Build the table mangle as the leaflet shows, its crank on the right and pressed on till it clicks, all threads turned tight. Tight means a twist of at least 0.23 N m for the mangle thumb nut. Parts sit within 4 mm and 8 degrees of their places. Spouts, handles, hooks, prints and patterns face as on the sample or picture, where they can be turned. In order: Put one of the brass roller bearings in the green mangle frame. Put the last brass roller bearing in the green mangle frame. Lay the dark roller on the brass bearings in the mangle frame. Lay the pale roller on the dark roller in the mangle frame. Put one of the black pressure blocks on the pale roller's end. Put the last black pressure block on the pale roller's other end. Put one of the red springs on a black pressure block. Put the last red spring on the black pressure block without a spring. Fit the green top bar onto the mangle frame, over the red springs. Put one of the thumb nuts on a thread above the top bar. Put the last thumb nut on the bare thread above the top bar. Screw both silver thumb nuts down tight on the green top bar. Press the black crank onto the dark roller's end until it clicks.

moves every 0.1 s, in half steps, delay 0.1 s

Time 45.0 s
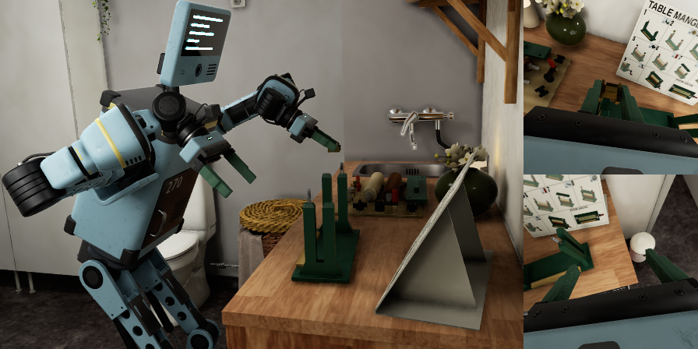C512 R488562511566571474463500407110e384556506 L550560606580556481476501403031e517525692

hold
L500508500
L500514500
L499516502
L499514502
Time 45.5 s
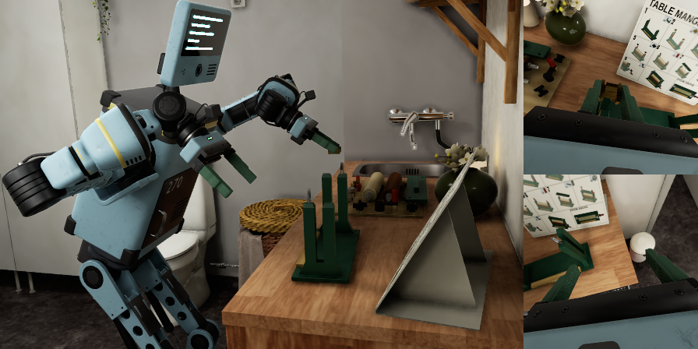C512 R488562511566571474463500407110e384556506 L550561606580556481476501403031e517526692

hold
hold
hold
L500512496
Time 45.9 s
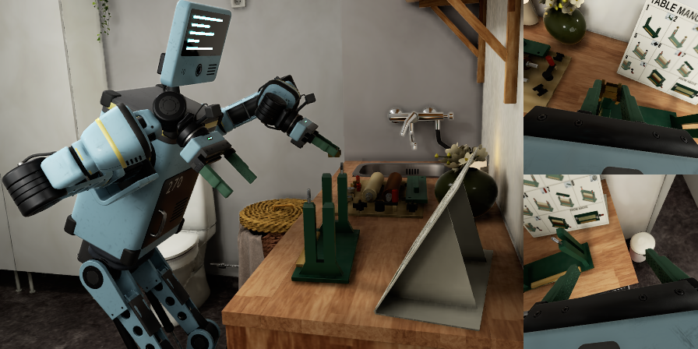C512 R488562511566571474463500407110e384556506 L550563606580556481476501403031e517527692

L496526492500498500500
L496534494
L499532497
L500532500
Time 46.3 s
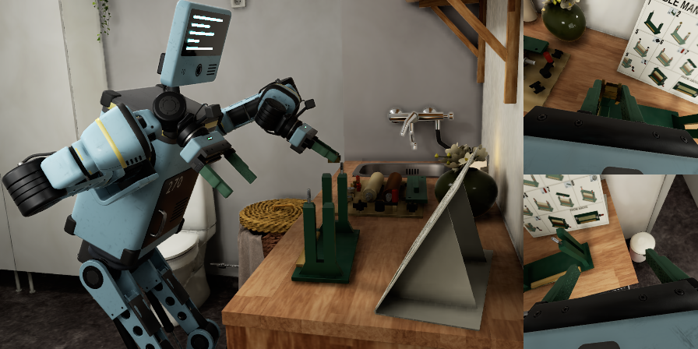C512 R488562511566571474463500407110e384556506 L550568605581556482477501403031e518529690

L500532500
L498532499
L498532499
L498532499
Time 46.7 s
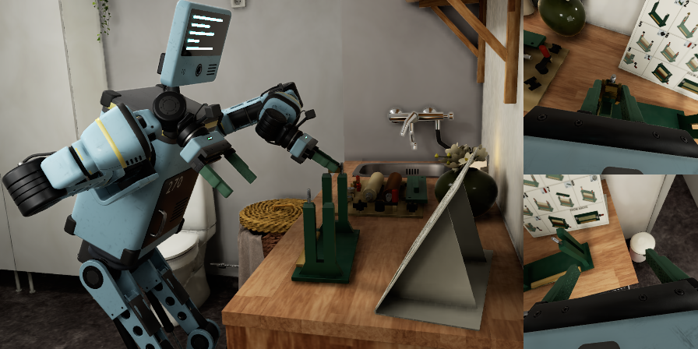C512 R488562511566571474463500407110e384556506 L550575605581556482477501403031e519533689

L499534502e503512497
L499546502e503516492
L500556500
L498566499
